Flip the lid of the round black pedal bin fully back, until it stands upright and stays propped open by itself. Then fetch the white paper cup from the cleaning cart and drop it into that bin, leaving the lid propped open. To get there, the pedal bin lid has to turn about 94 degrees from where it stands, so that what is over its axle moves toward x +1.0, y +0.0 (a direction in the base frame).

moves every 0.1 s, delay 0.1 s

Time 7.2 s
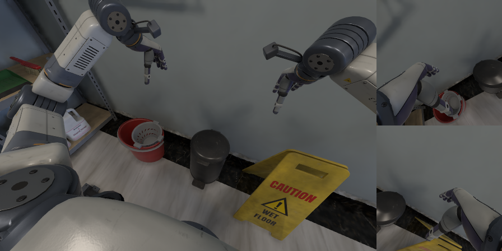C549 R575570344500600500542500591096t515488623i521606624m504606625r487607622l472604602e620550266 L471562375500600500459500409096t515512623i521394624m504394625r487393622l472396602e398561325 E524549

hold
L503508498502500499500
L509520496505500498500
L515535494508499497500
L520545492511499495500
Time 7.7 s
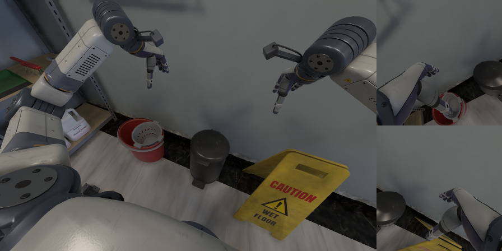C549 R575570344500600500542500591096t515488623i521606624m504606625r487607622l472604602e620550266 L473567374502600504459505409096t515512623i521394624m504394625r487393622l472396602e396562323 E524549

L523552492513500494500
L524553495514500494500
L525554499513500494500
L526553502513499494500
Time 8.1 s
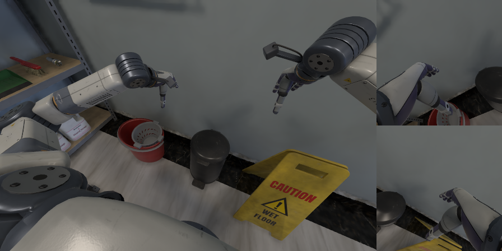C549 R575570344500600500542500591096t515488623i521606624m504606625r487607622l472604602e620550266 L483587372509597522461524411096t515512623i521394624m504394625r487393622l472396602e392569317 E524549

L526554499514499494500
L526554494515499494500
L524553486515500494500e510542484
L521550479515500494500e510543478
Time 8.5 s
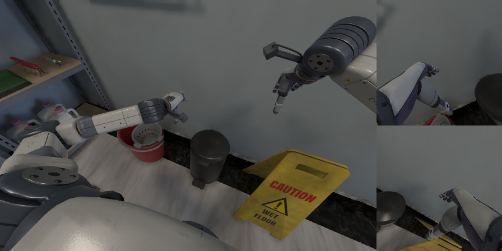C549 R575570344500600500542500591096t515488623i521606624m504606625r487607622l472604602e620550266 L493609372516590540464543417096t515512623i521394624m504394625r487393622l472396602e395583313 E524549

L519548470516499494500e510545471
L518546464517499493500e512547464
L518546463517499493500e514545461
L518547467516499493500e518542461
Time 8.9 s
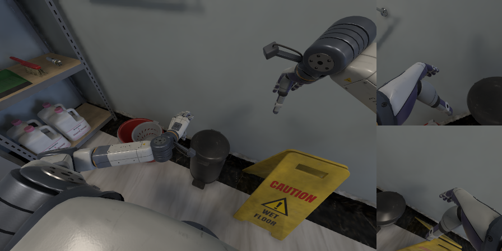C549 R575570344500600500542500591096t515488623i521606624m504606625r487607622l472604602e620550266 L501627360524578558470563428096t515512623i521394624m504394625r487393622l472396602e399600303 E524549

L519548470516499494500e522538463
L519550472516499494500e526534467
L519552473517499494500e531531472
L519552474516500493500e536528478
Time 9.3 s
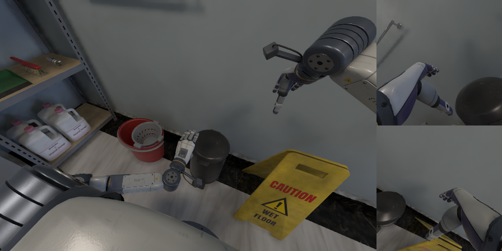C549 R575570344500600500542500591096t515488623i521606624m504606625r487607622l472604602e620550266 L509647348529561573477579443096t515512623i521394624m504394625r487393622l472396602e407616288 E524549

L519552476515500494500e540525483
L518553478513500495500e546523487
L516548485509500496500
L511538494504500498500
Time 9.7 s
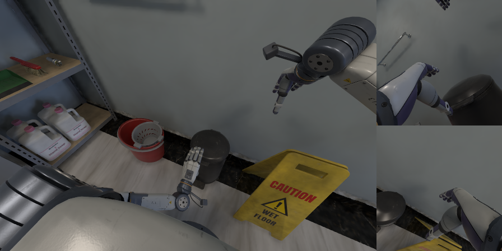C549 R575570344500600500542500591096t515488623i521606624m504606625r487607622l472604602e620550266 L516667339533543584484590460096t515512623i521394624m504394625r487393622l472396602e423627280 E524549

L506523501501500500500
L502511502
hold
hold
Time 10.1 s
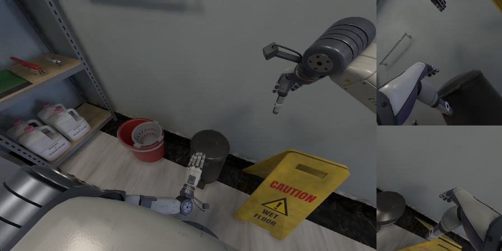C549 R575570344500600500542500591096t515488623i521606624m504606625r487607622l472604602e620550266 L519675339534540585485592463096t515512623i521394624m504394625r487393622l472396602e433630279 E524549

L500500501
L503499508
L507497515
L508497518
L507498516
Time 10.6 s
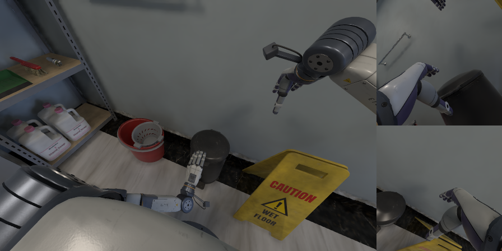C549 R575570344500600500542500591096t515488623i521606624m504606625r487607622l472604602e620550266 L520675342534541585485591462096t515512623i521394624m504394625r487393622l472396602e434630280 E524549

L505497512
L504494507
L502490504
L500485501
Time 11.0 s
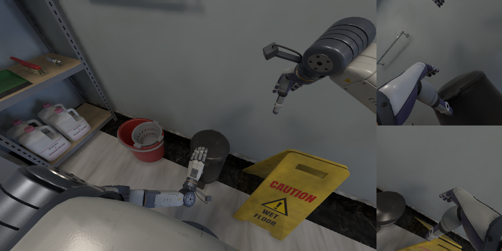C549 R575570344500600500542500591096t515488623i521606624m504606625r487607622l472604602e620550266 L522674347534541585485591462096t515512623i521394624m504394625r487393622l472396602e436629283 E524549

L499477500502500499500
L500469501503500499500
L502460504505500498500
L504454506505500498500t500498501
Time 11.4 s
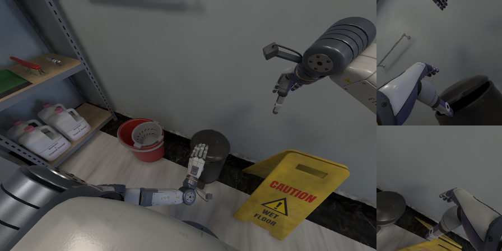C549 R575570344500600500542500591096t515488623i521606624m504606625r487607622l472604602e620550266 L522665347534539586486592464096t515514622i521394624m504394625r487393622l472396602e432628283 E524549

L505450510506500497500t500497501
L506448515506500497500
L508448519507500497500t500497501
L510450521507500498500t500497501
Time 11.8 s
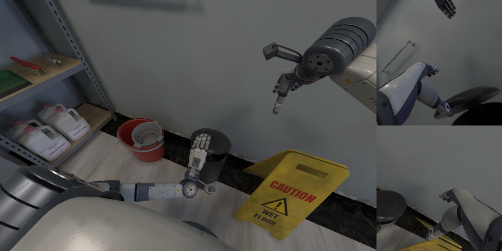C549 R575570344500600500542500591096t515488623i521606624m504606625r487607622l472604602e620550266 L524646351535532588489595471096t515514623i521394624m504394625r487393622l472396602e427626287 E524549

L511454524507500498500t500496501
L513456527507500497500
L514459531506500497500
L515463533506500497500
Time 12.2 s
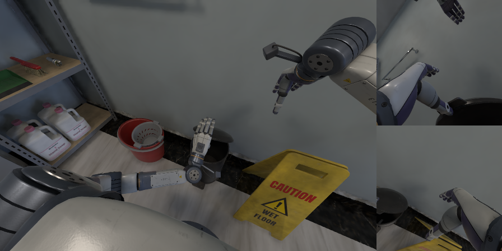C549 R575570344500600500542500591096t515488623i521606624m504606625r487607622l472604602e620550266 L529626361536522591492598480096t515512623i521394624m504394625r487393622l472396602e430624293 E524549

L517467537506500498500
L518471539507500498500
L519475541507500498500
L519479542506500497500
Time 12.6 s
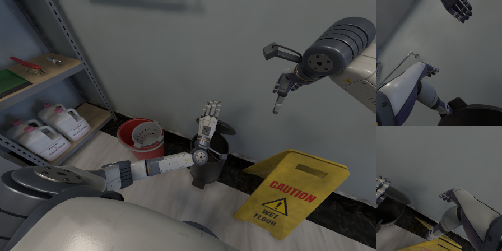C549 R575570344500600500542500591096t515488623i521606624m504606625r487607622l472604602e620550266 L535612375536513592495599488096t515512623i521394624m504394625r488393622l472396602e438621303 E524549

L519485541505500497500
L518489539505500498500t500499500
L516494534505500498500
L514496530504500499500
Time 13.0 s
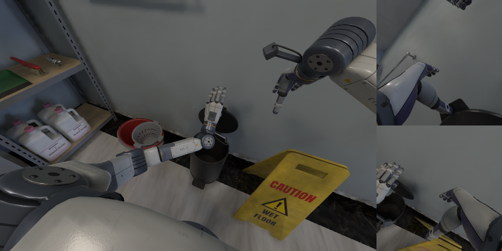C549 R575570344500600500542500591096t515488623i521606624m504606625r487607622l472604602e620550266 L543605392536504593499600496096t515511623i521394624m504394625r488393622l472396602e450616312 E524549

L511499525
L509500520
L505501511t500501500
hold
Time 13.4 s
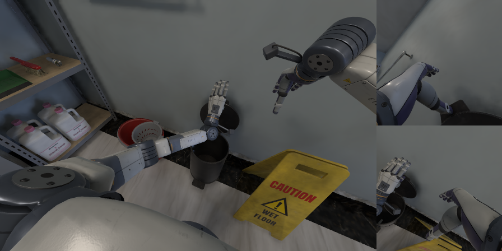C549 R575570344500600500542500591096t515488623i521606624m504606625r487607622l472604602e620550266 L548604402537500593500600500096t515510623i521394624m504394625r487393622l472396602e460611318 E524549

Lt500501500
Lt500501500
hold
hold
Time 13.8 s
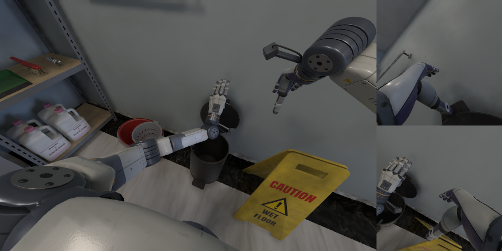C549 R575570344500600500542500591096t515488623i521606624m504606625r487607622l472604602e620550266 L548604403536501593500600500096t515512623i521394624m504394625r487393622l472396602e461610318 E524549

L494498488
L486496475
L475494462
L468493458
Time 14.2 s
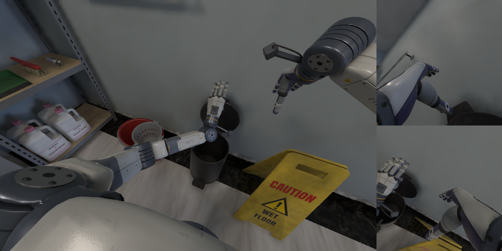C549 R575570344500600500542500591096t515488623i521606624m504606625r487607622l472604602e620550266 L545603397536501593499600499096t515513623i521394624m504394625r487393622l472396602e456613316 E524549

L462492457
L459491460e448504484
L455490463
L454491468
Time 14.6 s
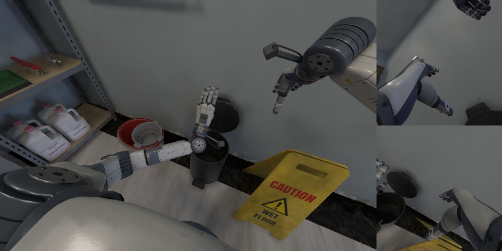C549 R575570344500600500542500591096t515488623i521606624m504606625r487607622l472604602e620550266 L529599380536501593499600499096t515512623i521394624m504394625r487393622l472396602e436617309 E524549

L460492475
L470494483
L484496492
L494499497
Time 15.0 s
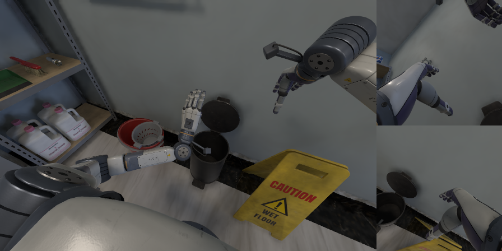C549 R575570344500600500542500591096t515488623i521606624m504606625r487607622l472604602e620550266 L515596371537501593499600499096t515512623i521394624m504394625r487393622l472396602e418614303 E524549

hold
hold
hold
E495498
E478493
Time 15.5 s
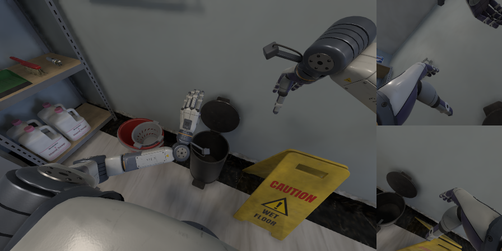C549 R575570344500600500542500591096t515488623i521606624m504606625r487607622l472604602e620550266 L514596370536501593499600499096t515512623i521394624m504394625r487393622l472396602e417614303 E524549

E453485
E424475
E396465
E370457
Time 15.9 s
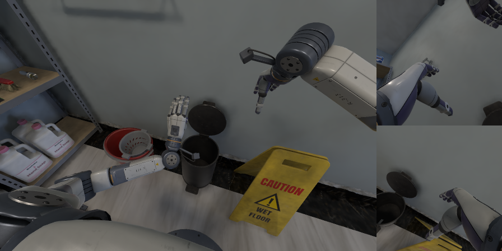C546 R557570354500600500527500596096t515488623i521606624m504606625r487607622l472604602e614551283 L493597370522501598500600499096t515512623i521394624m504394625r487393622l472396602e407615288 E516546

E349450
E334445
E327442
E326442
